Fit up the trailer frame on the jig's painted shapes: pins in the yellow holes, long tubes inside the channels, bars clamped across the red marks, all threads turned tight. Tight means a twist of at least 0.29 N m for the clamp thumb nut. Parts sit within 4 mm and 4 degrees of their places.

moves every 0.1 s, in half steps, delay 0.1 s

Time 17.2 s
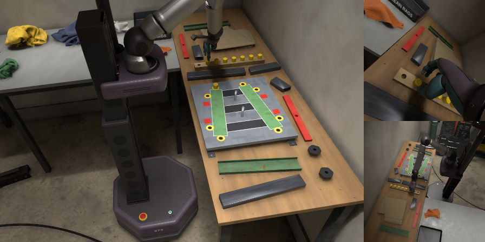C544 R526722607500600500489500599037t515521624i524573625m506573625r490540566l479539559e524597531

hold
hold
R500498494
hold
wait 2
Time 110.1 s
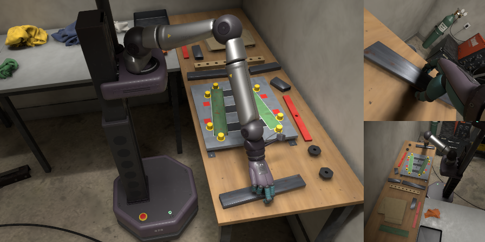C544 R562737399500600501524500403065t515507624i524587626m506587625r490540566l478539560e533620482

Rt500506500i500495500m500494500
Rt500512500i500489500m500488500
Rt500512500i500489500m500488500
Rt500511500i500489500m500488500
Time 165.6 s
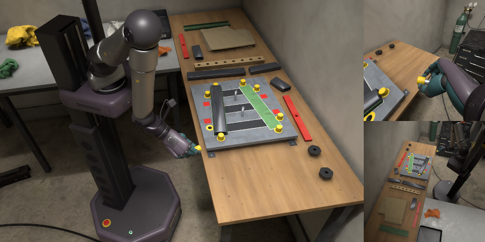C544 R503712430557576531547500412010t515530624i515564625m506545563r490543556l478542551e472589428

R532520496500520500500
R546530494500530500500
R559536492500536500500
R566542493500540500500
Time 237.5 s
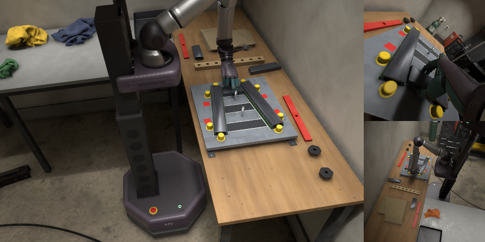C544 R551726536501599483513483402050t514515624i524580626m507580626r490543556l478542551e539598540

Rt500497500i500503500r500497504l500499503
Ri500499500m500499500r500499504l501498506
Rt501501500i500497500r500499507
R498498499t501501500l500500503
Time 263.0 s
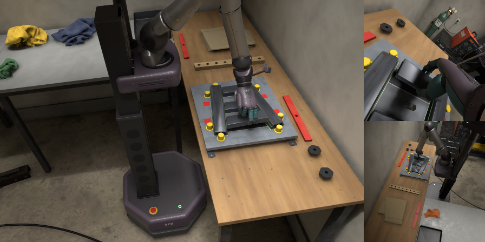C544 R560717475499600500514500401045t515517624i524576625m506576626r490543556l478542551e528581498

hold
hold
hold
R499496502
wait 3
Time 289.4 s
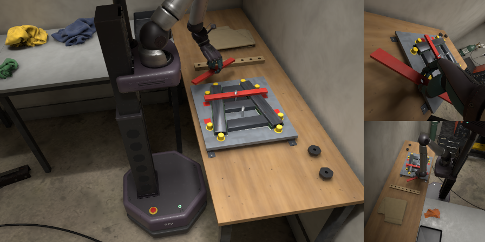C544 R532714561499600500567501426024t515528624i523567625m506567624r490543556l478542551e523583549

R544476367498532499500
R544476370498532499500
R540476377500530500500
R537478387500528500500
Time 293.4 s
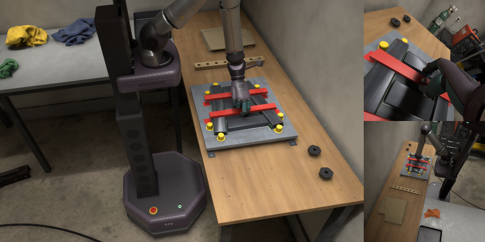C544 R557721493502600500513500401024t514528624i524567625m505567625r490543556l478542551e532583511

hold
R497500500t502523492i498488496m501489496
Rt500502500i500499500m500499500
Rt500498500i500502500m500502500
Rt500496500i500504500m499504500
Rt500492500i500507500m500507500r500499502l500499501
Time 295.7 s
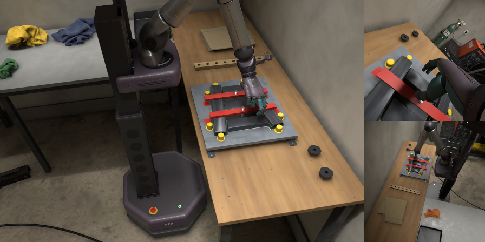C544 R571710483501600501534500406062t515508624i524585626m506585625r490540566l479539560e525577505

R600518422500452500500
R600520422498452499500
R601522423498452499500
R602526421498452499500
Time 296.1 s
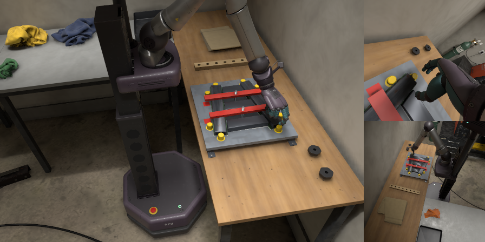C544 R588713469500600501559501419062t515508624i524585626m506585625r490540566l479539560e529583497

R594526428498456499500e533562460
R577526439500464500500e532558474
R561524452500472500500e542558515
R555522460498476499500e556564557
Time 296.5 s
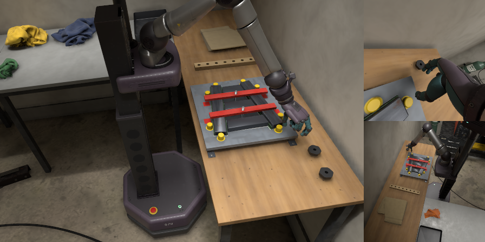C544 R604718457500600500578501437062t515508624i524585626m506585625r490540566l479539560e535593491

R560520459498474496500e560574563
R570526454498468499500e551588527
R568530453500468500500e534588484
R553528458500474500500
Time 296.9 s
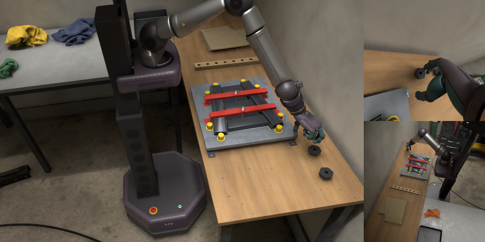C544 R615722449500600500587500451062t515508624i524585626m506585625r490540566l479539560e545605499

R532520472500484500500
R514508486498492499500
hold
hold
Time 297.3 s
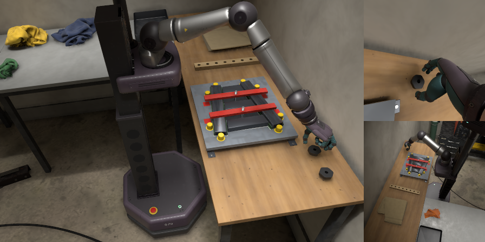C544 R622727443499600500593501462062t515508624i524585626m506585625r490540566l479539560e547615495

hold
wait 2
R497498503
hold
hold
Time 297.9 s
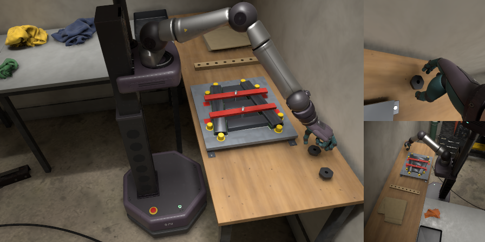C544 R623727443500600500593500462062t515508624i524585626m506585625r490540566l479539560e547615494

hold
R497506503
R499514502
R499528502
R499536502
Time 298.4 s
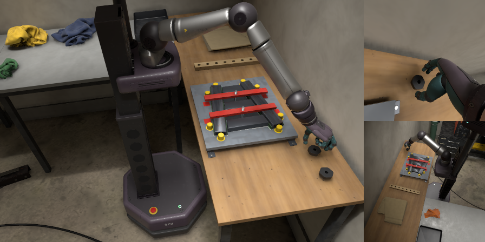C544 R623728444500600500593500462062t515508624i524585626m506585625r490540566l479539560e547616494

R499536502
R497528500
R497514500
hold
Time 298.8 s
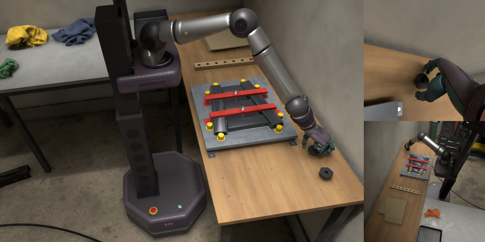C544 R623734444500600500593500462062t515508624i524585626m506585625r490540566l479539560e548620492

hold
Rt500508500i500494500m500494500
Rt500513500i500488500m500488500
Ri500488500m500488500
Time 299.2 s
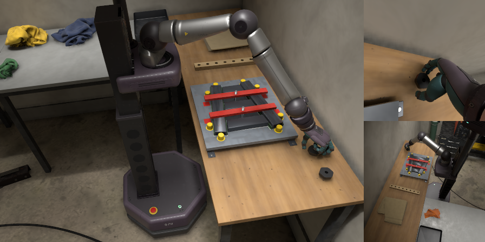C544 R623735444500600500593500462056t515512624i524582626m506582625r490540566l479539560e548620491

Rt501503500i500499500m500499500
Rt501507499i499500499m500499499r500500498l500501498
Rt501515498i499497499m500496498r500500497l500500497
Rt501516497i499494499m500493498l501500497
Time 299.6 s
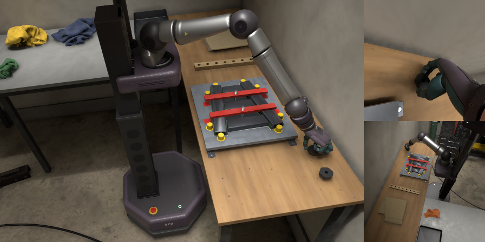C544 R623735444500600500593500462045t515518624i524578625m506578625r490540565l479539559e548620491

R497490500t501516497i499491499m500490498r500500497l501500497
R497478500i499490499r500500497
R496468502t500516497l500500498
R489462507r500500497l500500498
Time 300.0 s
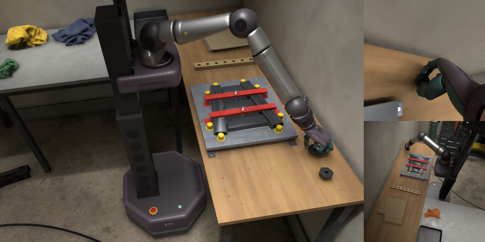C544 R623733444500600500593500462043t515519624i524576625m506577625r490540561l479539555e548619491

R472452521
R452442535r500501497l500501498
R435438547500498500500e447398473
R425440555500496500500e439398473
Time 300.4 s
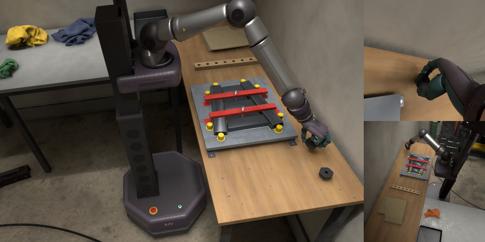C544 R618725447500600500593500462043t515519624i524576625m506577625r490541558l479540553e545610491

R420448558502496501500r499501498l500501498e456412512
R420454561502496501500e477428564
R424464559e491444589
R432472553500496500500r500502499l500501500e493460583
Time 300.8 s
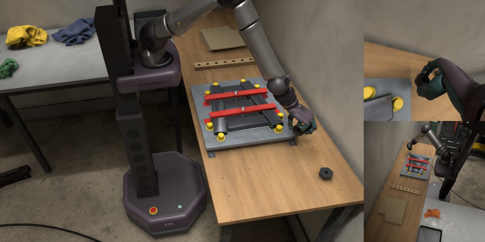C544 R605716457500600500593500464043t515519624i524576625m506577625r490542556l478541551e537594493

R428480552e493466577
R417482558500496500500e489468582
R410482563e482466581
R415482562
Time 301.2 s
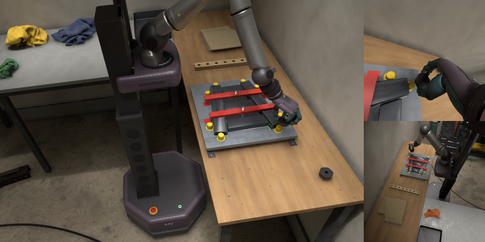C544 R592712467500600500594500466043t515519624i524576625m506577625r490543556l478542551e535587508

R424486556500498500500
R431488552
R425490555502496501500
R412490565e472476555
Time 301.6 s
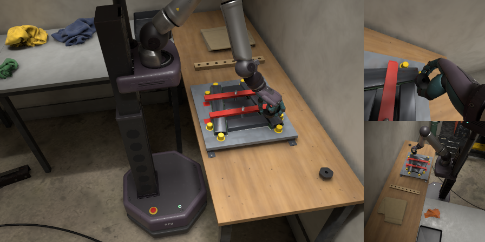C544 R579710477501600500594499467043t515519624i524576625m506577625r490543556l478542551e532582520

R403494570500496500500e473480561
R403500570500496500500
R419506560
R441508542
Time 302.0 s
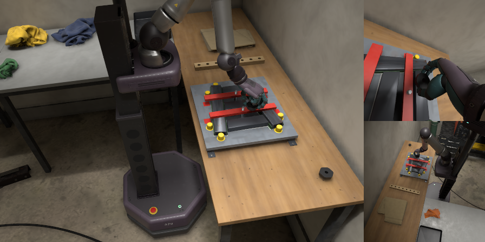C544 R563709489501600500595499469043t515519624i524576625m506577625r490543556l478542551e527579531

R464506524499498502500
hold
hold
hold
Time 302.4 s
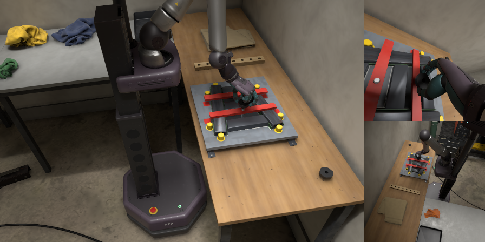C544 R557710493500600499595500470043t515519624i524576625m506577625r490543556l478542551e526580537

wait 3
R498500499
hold
hold
R498500499501500498500
R498502499503500500500
R498506499
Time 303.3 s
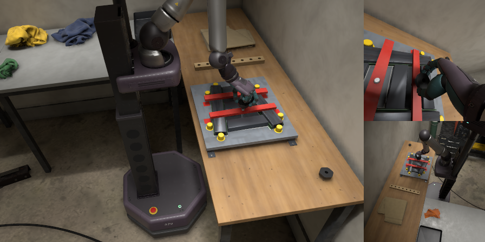C544 R557710493500600500595500470043t515519624i524576625m506577625r490543556l478542551e526580537

R500508497
R498512499
R498512499
R498514499
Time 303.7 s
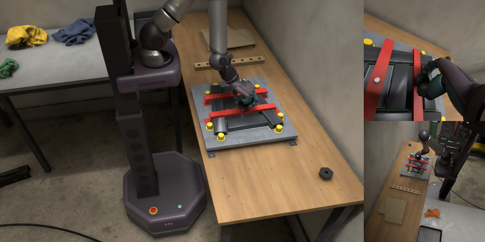C544 R557712493500600501595500470043t515519624i524576625m506577625r490543556l478542551e528581536

R498510499
hold
R498498499i500493499
hold
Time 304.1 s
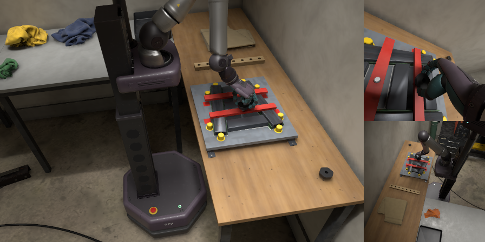C544 R557713493500600501595500470043t515519624i524576625m506577625r490543556l478542551e529583537

hold
R498500499
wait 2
Rt500511498i500495499m500494499
Rt500503500i500499500m500499500
Rt500498500i500502500m500502500
Rt500497500i500504500m500504500
Rt500493500i500507500m500507500r500499501l500500501
Rt500482500i500515500m500515500r500498504l501498503
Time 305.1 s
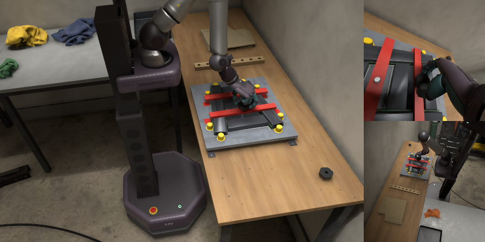C544 R557713493500600501595500470049t514516624i524579625m506580625r490543556l478542551e529583537

R497498497t500485500m500512500r500499503l501497504
Rt501491500r500498506l500499504
Ri499502500l500500503
Rr500500504l500500503
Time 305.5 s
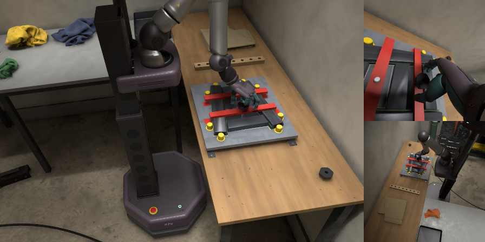C544 R557713493500600501595500470077t515501625i524592625m506593625r490541561l478540555e529583537

Rr500501503
Rr500500502
Rr500500502l501500502
Rr500499501
R504500495
R521502491
R537504490498500499500
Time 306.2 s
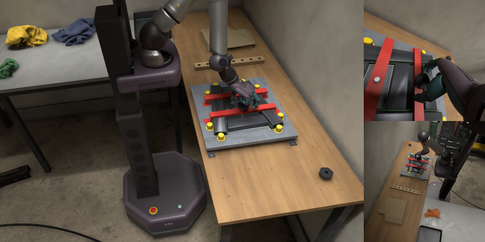C544 R557713493500600501595500470077t515501625i523592626m506593625r490540566l479539559e529583537

R550504500
R553502511
R555500512
R557498501t501510501e503500490
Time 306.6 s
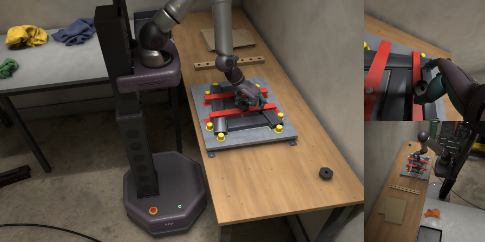C544 R564714493500600500595500470085t515493623i523592626m506593625r490540566l479540559e530584537

R551498480t497514501
R536498460t492515501
R512500445t489512501
R488500446
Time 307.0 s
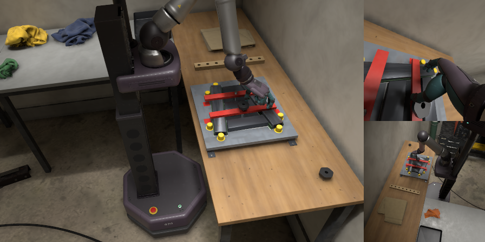C544 R573714492500600500595500470076t525501624i523592626m506593625r490540566l479540559e531584535

R466502456t486500500
R452502473t489494499
R447502495t492490499
R450502516t497487499e497498510
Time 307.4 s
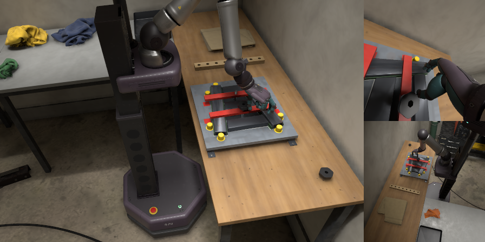C544 R571714484500600500595500470063t511514625i523592626m506593625r490540566l479540559e533585530

R462502536t502485499
R480502549t506486500
R504500551t510489500
R525500545t514496501
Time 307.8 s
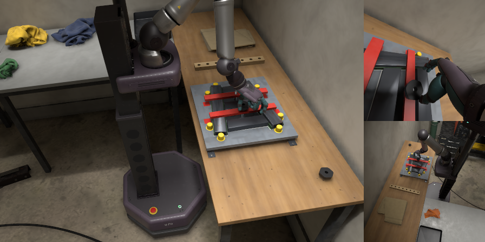C544 R564714487500600500595500470079t501499622i523592626m506593625r490540566l479540559e532584532

R544498529t517502502
R555498509t517508503
R554498482t509513502
R538500461t500514502
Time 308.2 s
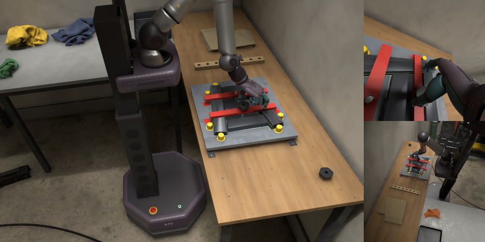C544 R569714494500600500596500471088t521489623i523592626m506593625r490540566l479540559e530584537

R514500449t497512501e513502453
R491500448t491510501
R468502455t488506501
R452502470t485499500
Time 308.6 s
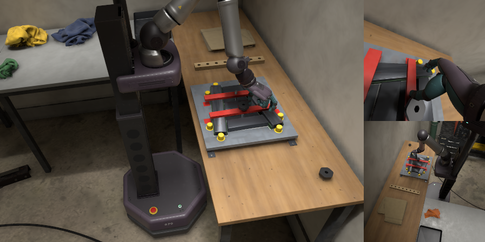C544 R574714488500600500595500470071t530507624i523592626m506593625r490540566l479540559e532585531

R443504494t487492500
R445506516t488485499
R456506537t494479499
R476504550t502476499
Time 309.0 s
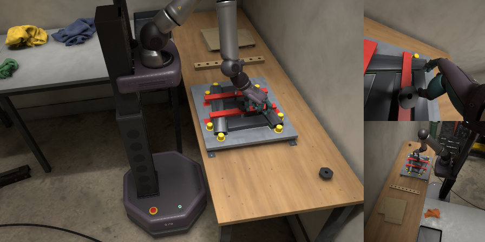C544 R567714484500600500595500470060t508518624i523592626m506593625r490540566l479540559e532584529

R503502552t507483499
R525500545t512491501
R544498529t515499502e496508533
R552498510t515506503e503508515
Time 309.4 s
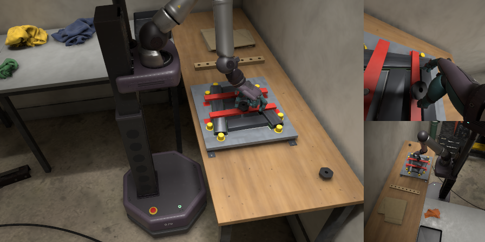C544 R564715491500600500596500471087t503491621i523592626m506593625r490540566l479540559e531585536

R550500484t509513503e509510492
R536502463t501515502e514508470
R514502449t496514501e516506462
R491500445t494512501e515506463
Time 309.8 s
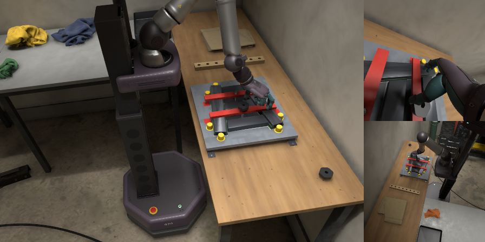C544 R573715492500600500595500470085t527493623i523592626m506593625r490540566l479540559e532586536

R466500453t489508501
R452502467t486501501
R444504492t487493500
R444506513t484485500
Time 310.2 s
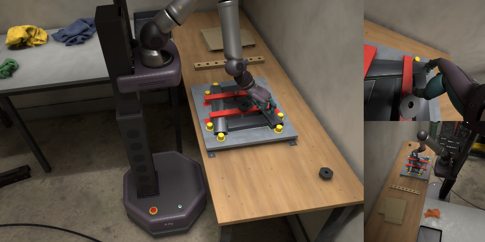C544 R571714485501600500595499469061t525517624i523592626m506593625r490540566l479540559e533586531

R456506537t488478499
R475506552t496474499
R502504554t504480499
R524502546t510489500e490498528
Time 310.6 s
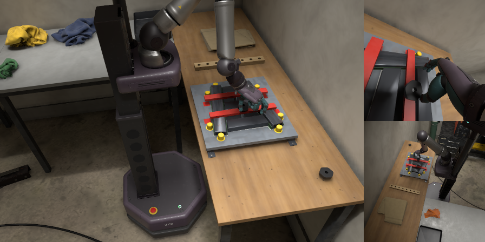C544 R564715487500600500595500470076t500502622i523592626m506593625r490540566l479540559e533586535

R541500529t514497502
R552498510t518504503
R553498484t515511503
R548500467t505517503
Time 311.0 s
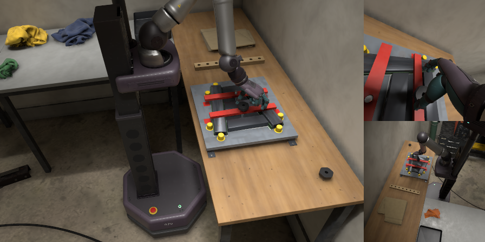C544 R568715494500600500596500470094t515483621i523592626m506593625r490540566l479540559e531586539

R545502462t497516502
R539500462t495512501
R518500447t493508501
R490498437t493501500e512502445
